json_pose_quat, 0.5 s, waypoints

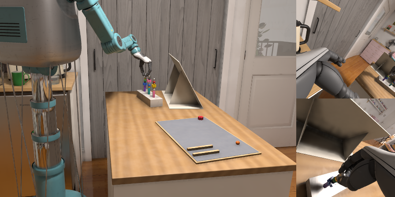R 448 -407 156, 1 0 -100, -19 -98 -1, 5, tips 15 37 124, 24 57 125, 7 56 124. L 326 252 299, -8 -92 -37, -99 4 12, 96, tips 15 12 123, 21 -106 124, 4 -106 125. Base. Camera -1132 -957 463, 91 31 -27, 32 -95 2
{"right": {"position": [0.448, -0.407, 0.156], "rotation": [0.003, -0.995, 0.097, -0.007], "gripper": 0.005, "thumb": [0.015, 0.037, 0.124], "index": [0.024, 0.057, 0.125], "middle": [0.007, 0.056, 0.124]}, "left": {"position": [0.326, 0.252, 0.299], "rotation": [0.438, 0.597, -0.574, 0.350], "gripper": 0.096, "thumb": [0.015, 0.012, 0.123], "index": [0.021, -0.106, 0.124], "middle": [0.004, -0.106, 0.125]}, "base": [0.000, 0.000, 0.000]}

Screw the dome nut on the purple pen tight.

{"right": {"position": [0.449, -0.405, 0.156], "rotation": [0.003, -0.918, 0.396, -0.002], "gripper": 0.000, "thumb": [0.017, 0.045, 0.121], "index": [0.023, 0.052, 0.124], "middle": [0.006, 0.052, 0.123]}}
